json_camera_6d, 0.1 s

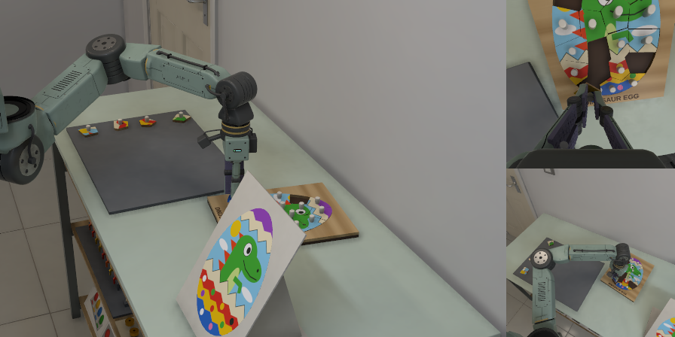R -42 47 1765, -3 88 47, 12 47 -87, 9. Base. Camera 1766, 2 -88 -47
{"arm": {"position": [-0.042, 0.047, 1.765], "rotation": [0.993, -0.033, 0.116, 0.118, 0.472, -0.874], "gripper": 0.009}, "base": [0.000, 0.000, 0.000]}

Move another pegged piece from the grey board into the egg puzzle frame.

{"arm": {"position": [-0.042, 0.052, 1.766], "rotation": [0.992, -0.039, 0.119, 0.123, 0.471, -0.873], "gripper": 0.000}, "base": [0.000, 0.000, 0.000]}
